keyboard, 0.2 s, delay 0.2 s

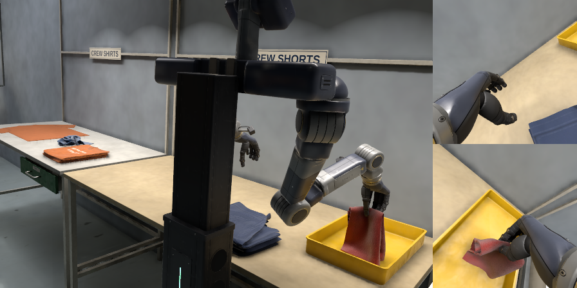R 553 455 1203, -4 100 -3, 69 5 72, 3, tips 11 33 125, 22 49 125, 3 51 127, -13 49 123, -28 49 109. L 160 370 1491, 12 98 12, -68 17 -71, 68, tips 15 -5 125, 21 -88 125, 4 -88 125, -13 -88 121, -28 -88 109. Base. Camera 612, 1 20 98, 100 -6 0

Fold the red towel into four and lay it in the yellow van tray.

R> d10 f13 w11 k2 j2 x3 L> x1
